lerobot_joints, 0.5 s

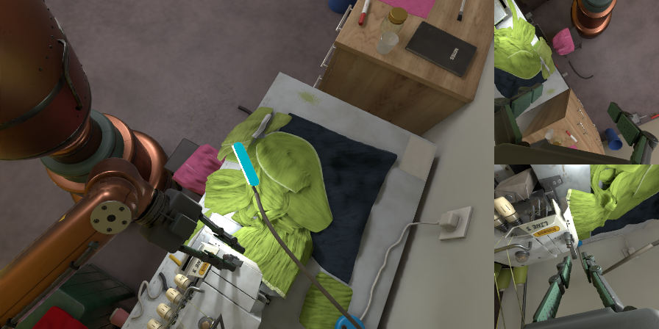R joints -18 84 32 123 -135 83 -110, 482 -605 995, 54 -55 -64, 71 70 0, 27. L joints 130 25 -98 49 131 -97 48, 677 -6 1206, 0 0 -100, 0 100 0, 138. Torso joints 346. Camera 495 -626 1592, 12 31 -94, 96 -28 3
{"right_j1.pos": -17.6, "right_j2.pos": 84.0, "right_j3.pos": 32.1, "right_j4.pos": 123.4, "right_j5.pos": -135.3, "right_j6.pos": 82.8, "right_j7.pos": -110.3, "right_grip.pos": 19, "left_j1.pos": 129.9, "left_j2.pos": 25.3, "left_j3.pos": -98.1, "left_j4.pos": 49.3, "left_j5.pos": 130.8, "left_j6.pos": -97.5, "left_j7.pos": 48.4, "left_grip.pos": 100, "t1.pos": 346.0}

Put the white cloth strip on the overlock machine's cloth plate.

{"right_j1.pos": -1.7, "right_j2.pos": 97.4, "right_j3.pos": 18.5, "right_j4.pos": 114.7, "right_j5.pos": -106.1, "right_j6.pos": 87.9, "right_j7.pos": -101.5, "right_grip.pos": 19, "left_j1.pos": 130.0, "left_j2.pos": 25.2, "left_j3.pos": -98.0, "left_j4.pos": 49.1, "left_j5.pos": 130.8, "left_j6.pos": -97.7, "left_j7.pos": 48.3, "left_grip.pos": 100, "t1.pos": 344.0}
